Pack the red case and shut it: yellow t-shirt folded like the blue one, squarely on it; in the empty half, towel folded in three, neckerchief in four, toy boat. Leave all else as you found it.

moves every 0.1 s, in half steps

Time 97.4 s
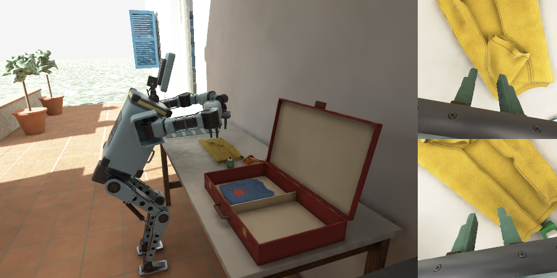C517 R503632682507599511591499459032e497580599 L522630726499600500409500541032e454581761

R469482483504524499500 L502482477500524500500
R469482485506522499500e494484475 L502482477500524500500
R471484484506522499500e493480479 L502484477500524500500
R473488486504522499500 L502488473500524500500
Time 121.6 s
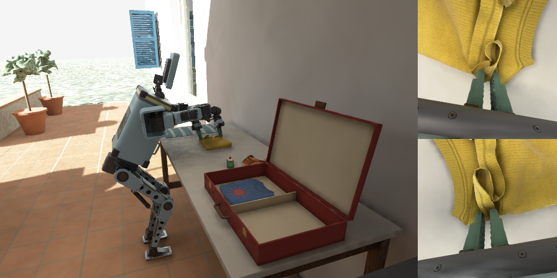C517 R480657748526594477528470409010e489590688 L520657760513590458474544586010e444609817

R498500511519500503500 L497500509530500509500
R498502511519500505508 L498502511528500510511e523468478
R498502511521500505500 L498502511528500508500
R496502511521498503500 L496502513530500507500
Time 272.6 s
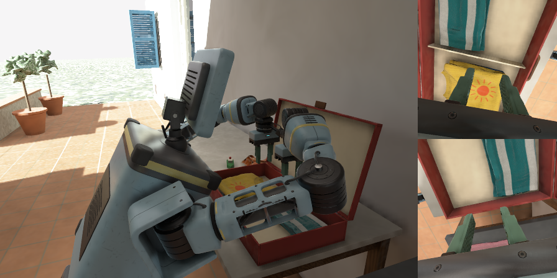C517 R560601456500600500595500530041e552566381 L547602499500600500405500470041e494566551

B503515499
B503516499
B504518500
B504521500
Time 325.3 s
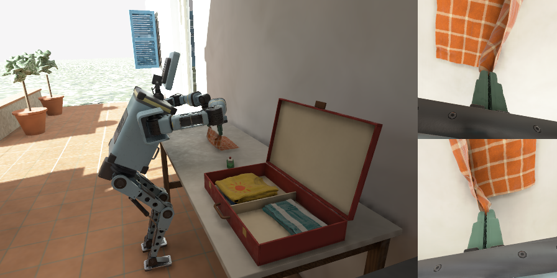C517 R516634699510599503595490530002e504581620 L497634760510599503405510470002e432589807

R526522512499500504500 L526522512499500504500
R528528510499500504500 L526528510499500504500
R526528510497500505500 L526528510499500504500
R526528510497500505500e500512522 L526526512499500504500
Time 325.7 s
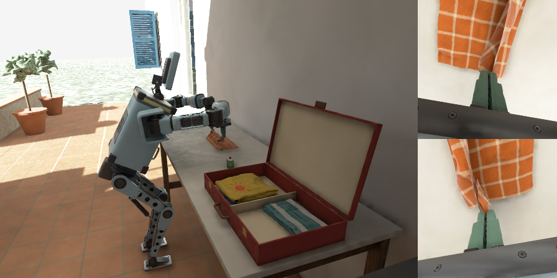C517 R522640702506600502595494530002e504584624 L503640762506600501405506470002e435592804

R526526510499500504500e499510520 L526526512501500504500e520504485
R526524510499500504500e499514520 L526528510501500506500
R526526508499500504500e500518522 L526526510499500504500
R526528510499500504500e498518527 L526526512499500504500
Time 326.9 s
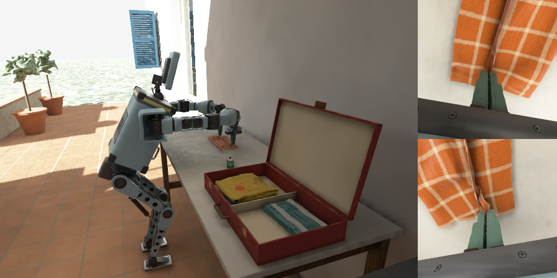C517 R538656708495600498595506530002e501595643 L519656769495600498405495470002e448598792

L507504503
hold
hold
hold
hold
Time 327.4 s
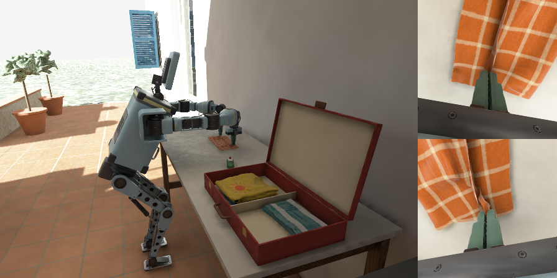C517 R539657709495600498595505530002e500595645 L520656769496600498405495470002e448599791

R506504501 L507506503500500502500
R511510502 L513510504
R513514504500500502500 L515514504
R513514504 L515514506
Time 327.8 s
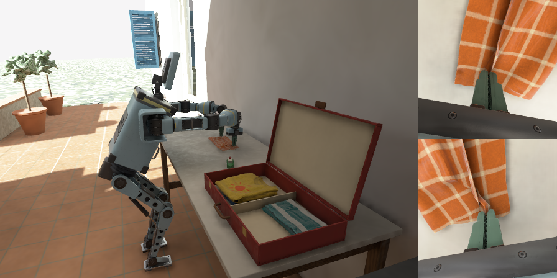C517 R541658709495600498595506530002e499596647 L522658770495600498405494470002e450599789

R512514502 L515514506500500502500
R513512504498500500500 L515514506
R515512504 L517512505
R513512504498500502510 L515512506500500500510
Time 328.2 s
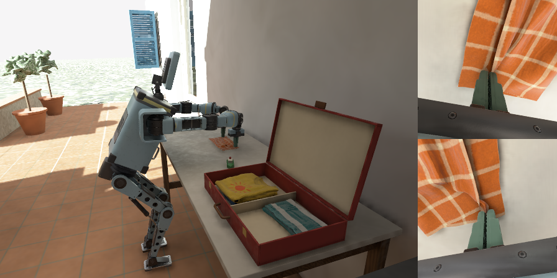C517 R543661710494600498595507530002e497598653 L525661771494600498405493470002e453601784

R510508500500500500506 L511508504500500500506
R506502501500500500504 L509504503500500500504
R506500501 L508498501
R505500503500500500506 L508498501500500500512
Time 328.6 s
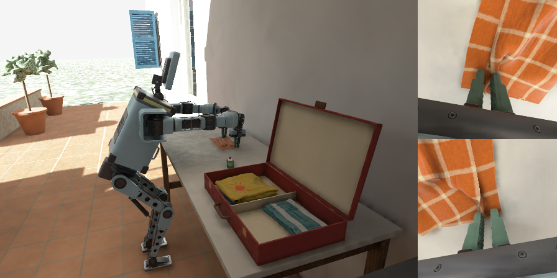C517 R545662710493600498595507530012e494599658 L527662771494600497405493470012e455601781

R507500503 L507500503
R509500503500500500506 L506500501500500500506
R507500503 L507500503
R504500501 L507500503
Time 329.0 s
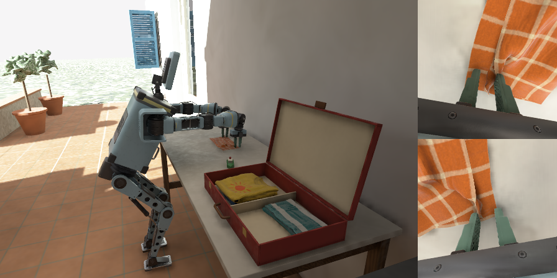C517 R547662711493600498595507530024e491600664 L529662772493600497405493470024e456601779

hold
hold
hold
hold
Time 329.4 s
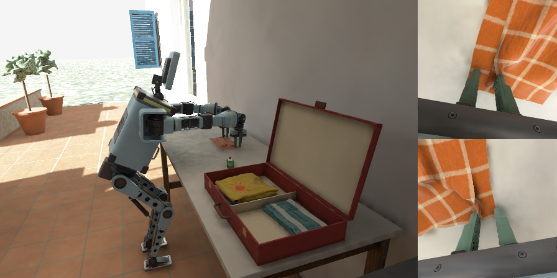C517 R547662711493600498595507530024e490600665 L529662772494600497405493470024e456601779

R502488502499500496503 L500488500502500498503
R502476502501500494500 L500478500503500495500
R502470500503500493503 L500470500503500493503
R500468500503500493500 L500468500503500491500
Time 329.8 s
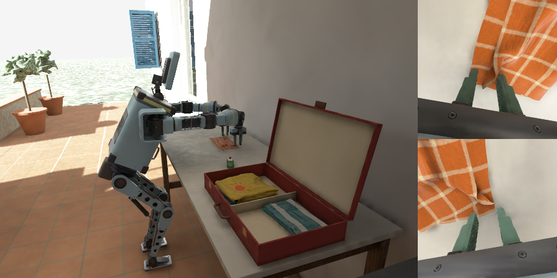C517 R547657711497600499595503530030e495597657 L529657772497600499405497470030e455599781

R496460501503500491503 L498460500502500489504
R489454496504500489500e527464439 L488454500502500489500e476474542
R484450490504500489504 L477450498502500489503e471470545
R482448489504500489500 L473446496502500489500
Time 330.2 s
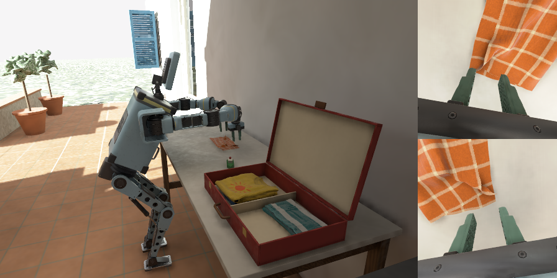C517 R545647709505600501595495530037e500590645 L526647772505600502405506470037e450594790

R480446491504500489503 L475446496502500489504
R478448491504500489500 L475448498502500489500
R480448489504500489504 L475448498502500489503
R480448489503500491500 L475448498502500489500
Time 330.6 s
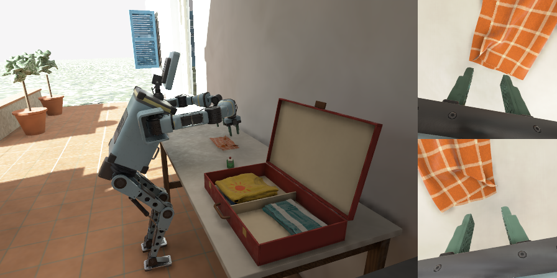C517 R540636707514599504595486529044e503583635 L521636771514599504406514470044e443590797

R485456492503500491500 L477456498503500491500
R491476497 L488476500
hold
R502502500 L502502500
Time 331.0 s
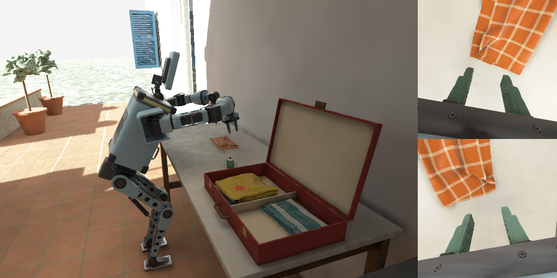C517 R539632706517598505594482529044e503580631 L518631771517598505406517470044e440587800

L500502500500500500500
L500500500
R494500501502504500500 L502502498500506500500
R485504506506518499500 L509506492503518504500
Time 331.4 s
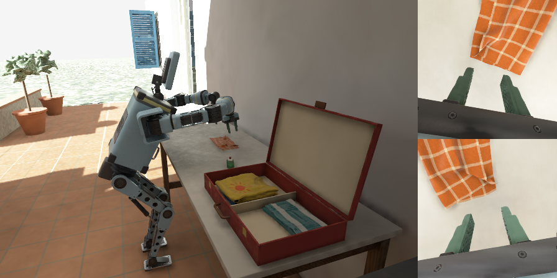C517 R538632707517598506595482526044e503580631 L519632771517599505405517474044e440587800

R476508512508530499500 L517508489503530506500
R470512515508534499500e500494500 L518510487503534506500
R468510515510534498500 L517510489503534506500e519496481
R468508513510534498500 L515510490503536506500
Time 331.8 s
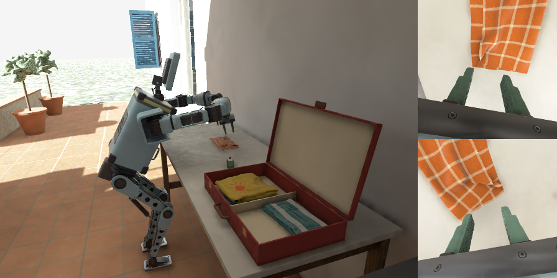C517 R532633710520598507598480501044e503579631 L522634768513599503401513498044e444588796

R470506513510534498500 L518504489503536504500
R470516513508534499500 L516514487503534506500
R470510515510534498500 L518510489503534506500
R470510513510534498500 L517510489503534506500
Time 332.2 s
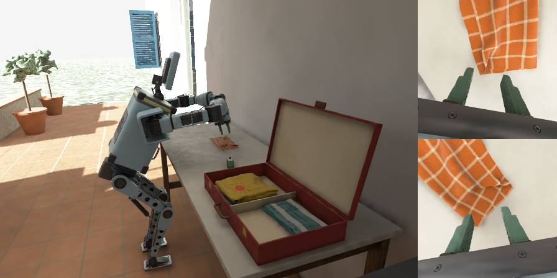C517 R525636712523597508595480475044e503580631 L526636766509600502403509524044e448588791

R470508513510534498500 L517510489503534506503
R470510513510534498500 L517510489505534503500
R472510517510532498500 L516512487503536504500
R478516524510532498500 L515516479503536504500
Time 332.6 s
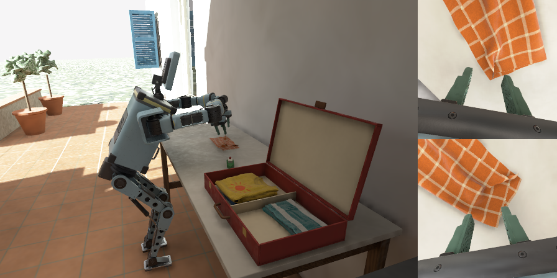C517 R519638715526596509585481451044e503581633 L530638763507600501413505549047e453589786

R484520529510534500503 L514518473501534504500
R487522531512534500500 L515520469501534504500
R487520532512532500500 L515522469500534502500
R487522532512532500500 L515522469500534502500e517504469
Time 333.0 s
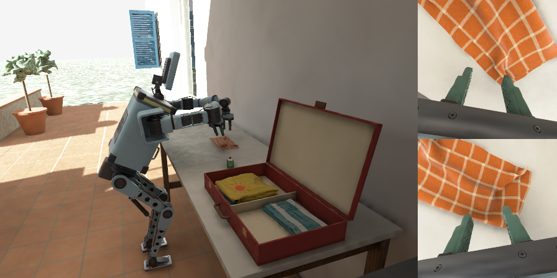C517 R516643722528595509570486430047e502584639 L533643756504600500428503569047e457591779

R487522532512532500500e493510530 L514520471500534502500
R487522532512532500500 L515520469500536502500
R489520532512534500500 L515522469503536504500
R487522531512534500500 L516520471503534504500
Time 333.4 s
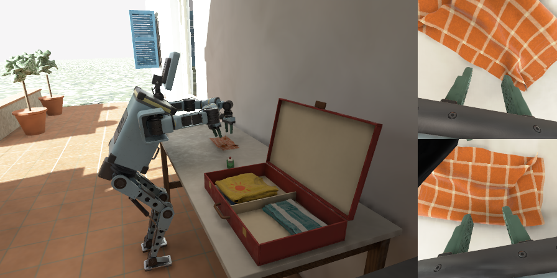C517 R513648729531595510550493414047e500587646 L536647750502600500449501586047e460593772

R487520531512534500500 L514522471500534502500
R487520531512532500500 L514522471500534502500
R488518526510526500500 L512518474500530502500
R492510515506514501500 L508510485500516502500
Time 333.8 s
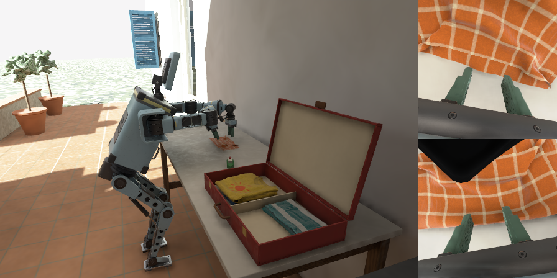C517 R511652735532594510531500405047e497591652 L539651744500600500470500595047e464595762

hold
R500500500500500500500 L500500500500500500500
hold
R500504500 L500504500
R498512502e498500502 L500514500
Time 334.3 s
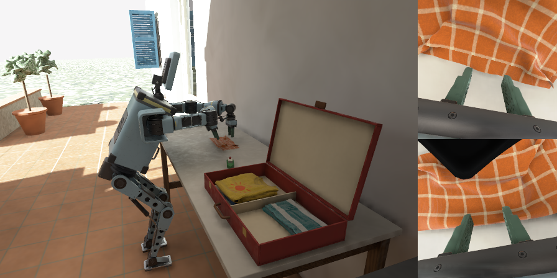C517 R511652735532594510530500405047e497592653 L539652744500600500470500595047e464595761

R498520502e497504509 L502524502
R498524502 L502528502
R496524503 L502528502
R497522505 L502528502
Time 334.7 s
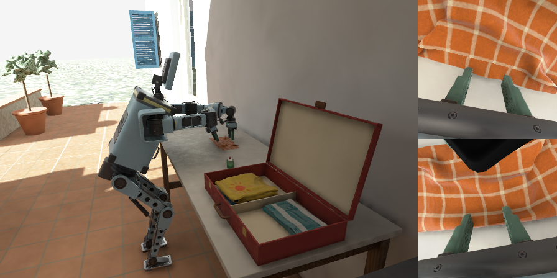C517 R510657736532594510530500405047e497594654 L539657745500600500470500595047e464598760

R498520502 L502526500
R500518500 L502518500
R500514500 L502512500
R500510500 L500510500
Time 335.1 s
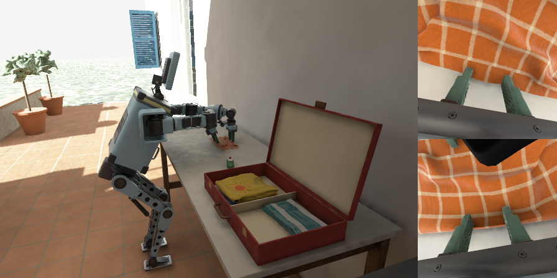C517 R510660736532594510530500405047e496596654 L540661745500600500470500595047e464600758

R500508500 L500508500
L500506500
hold
L500500500
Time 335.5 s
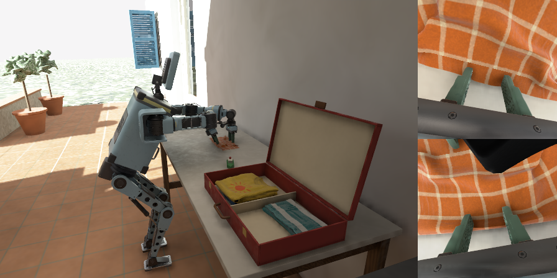C517 R510661736532594510530500405047e496596654 L540663745500600500470500595047e464601758

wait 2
R500504500 L500504500
L500506500
R500504500 L500508500
R500506500 L500506500
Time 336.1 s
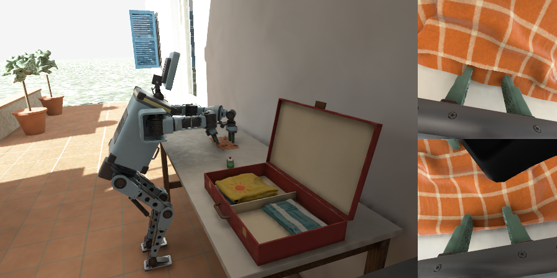C517 R510661736533594511530500405047e496597654 L540663745500600500470500595047e464601758

L500508500
hold
R502502502
R502502502
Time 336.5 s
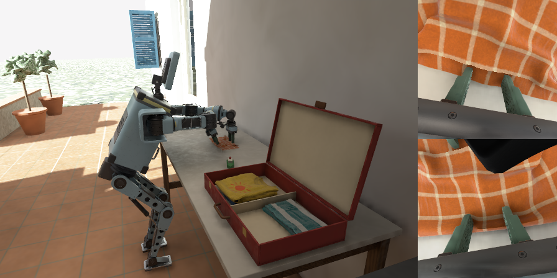C517 R510662736532594510530500405047e496597655 L540664745500600500470500595047e464602758

R502504502
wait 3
R502504500
hold
R502506500
hold
hold
